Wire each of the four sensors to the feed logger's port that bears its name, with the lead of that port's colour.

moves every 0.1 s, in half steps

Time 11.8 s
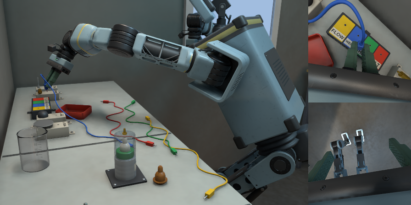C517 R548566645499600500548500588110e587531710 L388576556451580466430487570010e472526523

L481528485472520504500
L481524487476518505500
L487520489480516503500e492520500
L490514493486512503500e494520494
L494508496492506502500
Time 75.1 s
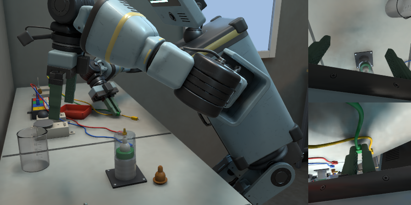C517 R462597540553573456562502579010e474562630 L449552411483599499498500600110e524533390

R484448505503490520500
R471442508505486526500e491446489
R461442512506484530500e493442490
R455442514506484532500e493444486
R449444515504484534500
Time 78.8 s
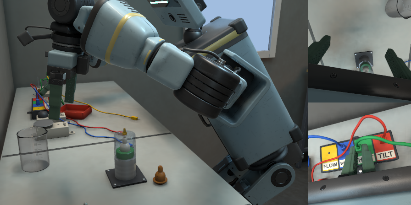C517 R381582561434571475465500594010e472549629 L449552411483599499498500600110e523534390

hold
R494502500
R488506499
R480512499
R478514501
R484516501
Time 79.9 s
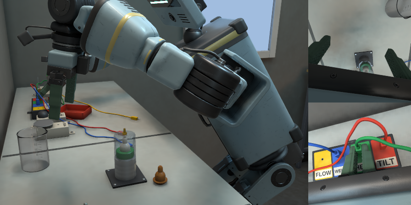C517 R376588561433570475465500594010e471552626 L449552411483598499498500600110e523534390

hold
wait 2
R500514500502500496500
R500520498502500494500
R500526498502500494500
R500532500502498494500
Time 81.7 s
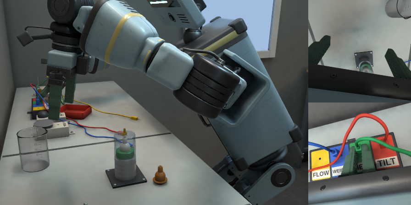C517 R376590561434571475465500594010e471553626 L449552411483599499498500600110e523534390

R500500500500500500500
hold
hold
hold
R502500500500500500518
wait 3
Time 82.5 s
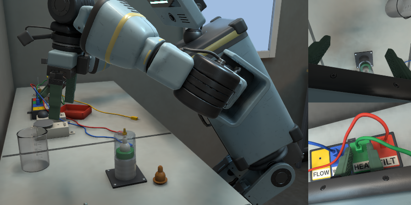C517 R376589561434571475465500594028e471553626 L449552411483599499498500600110e523534390

R502496502
R510488505
R522476507500502498500
R535464510500504494500
R547456511499506486500
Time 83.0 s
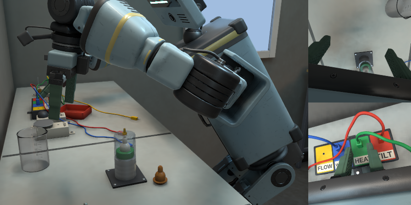C517 R380585563435572477466500594028e472550629 L449552411483599499498500600110e523534390

R558454505497510478500
R564454498496512472500
R569456488496514466500
R571458482498516464500
R573460478498516464500
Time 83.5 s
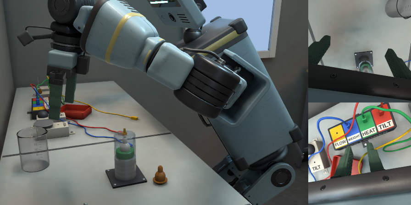C517 R398573562453586480479511597028e473541630 L449552411483599499498500600110e523534390

R573462478496516464500
R575470478496516464500
R579480476496516464500
R582492475496516464500
R584502475496516464500e498490492
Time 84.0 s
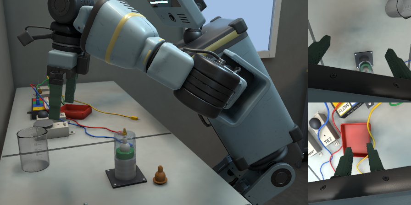C517 R419566555480596482499519598028e473536626 L449552411483599499498500600110e523534390

R586506473496516466500
R586506473496516466500
R586506473496516464500
R586506473496516464500
R586506475496516464500
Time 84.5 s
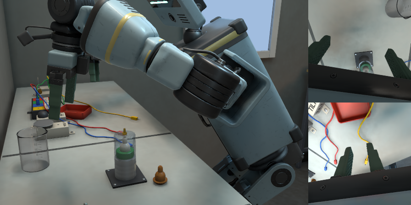C517 R442568548509597479520519596028e472536625 L449552411483599499498500600110e523534390

R584506475496516464500
R580510474496516466500e500514504
R571518476496516466500
R559528481496516464500
R549540485496516464500
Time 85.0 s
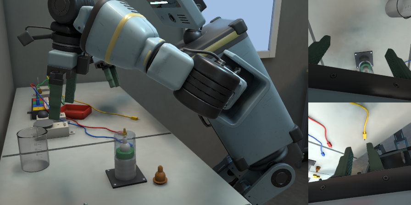C517 R462572541536589472540513591028e472542626 L449552411483598499498500600110e523534390

R541548486496516466500
R537550488496514466500
R531548488496514470500
R525540489495512474500
R518528493497508482500
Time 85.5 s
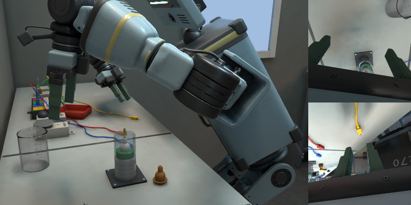C517 R471584538556574462554502584028e472555629 L449552411483599499498500600110e523534390

R510518497499506488500
R504508498
hold
hold
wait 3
R500500498
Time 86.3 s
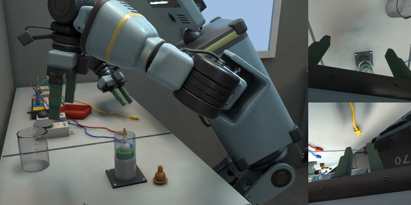C517 R473587537559571460556500583028e473558629 L449552411483599499498500600110e523534390

hold
hold
hold
R504506498500498500494e500494500
R510516495500496500500
R519528489500494500500
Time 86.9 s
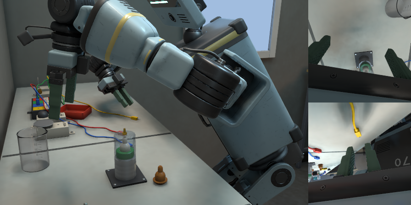C517 R474589536559571461555500584022e472557629 L449552411483599499498500600110e523534390

R523538485500494500500
R523540485500494500500
R523538487500494500500
R515532491
R508526494
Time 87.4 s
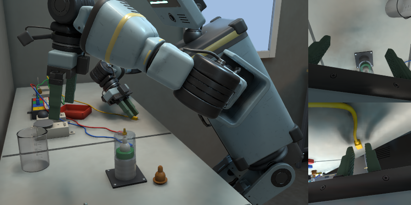C517 R479599533561571464551500586022e472563626 L449552411483599499498500600110e523534390

R504520498
R502512500
R500506500
hold
hold
R500506500502500500478
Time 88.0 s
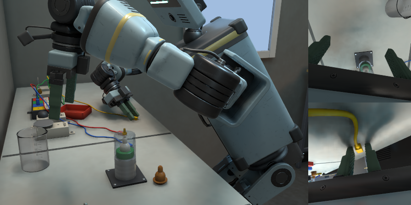C517 R480600533561571464551501586022e472564626 L449552411483598499498500600110e523534390

hold
hold
hold
R502502504502498502500
R502492504502498504500
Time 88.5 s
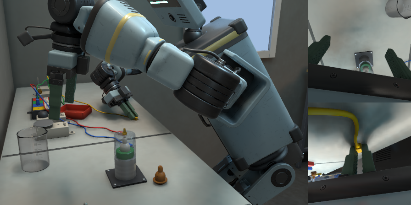C517 R480600533560571464550501587010e472564626 L449552411483599499498500600110e523534390

R496474504503496510500
R484452503505494518500
R472442502505492524500e491440489
R460436504506490530500
R450436505508490533500
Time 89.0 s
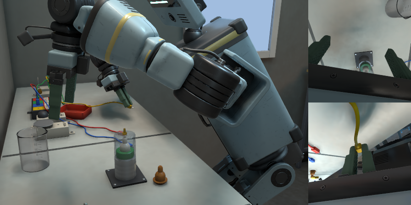C517 R473586534546584472543506590010e470552624 L449552411483599499498500600110e523534390

R442438505508490535500
R434444506506488534500
R427454508506488534500
R421466508508490535500e501456482
R415478507508490537500e501462482
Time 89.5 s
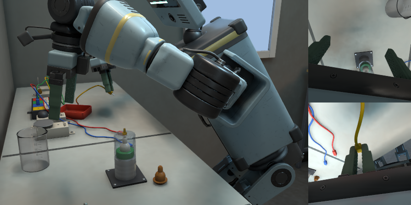C517 R454574536519596482531512594010e469538618 L449552411483599499498501600110e523534390

R409486507508488537500e501468482
R407490509508488535500
R405492509506490534500
R405492509506490534500
R405490509506490536500
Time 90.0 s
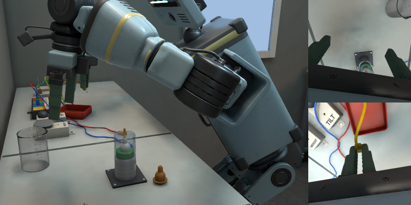C517 R428570538489599489517513598010e469532613 L449552411483599499498500600110e524533390

R405492507508490537500
R407492507508488537500
R410492505506488536500
R416500505506488534500
R424512504506490534500
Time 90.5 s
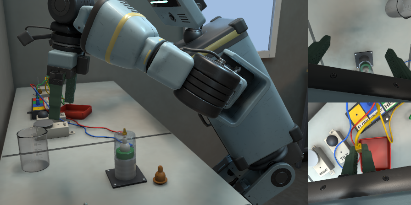C517 R405569540459591493503509600010e468532609 L449552411483599499498500600110e524533390

R434526500506490536500
R442540499506488536500
R450544497506488532500e498522508
R458542498504490530500e498520508
R468534498505492524500
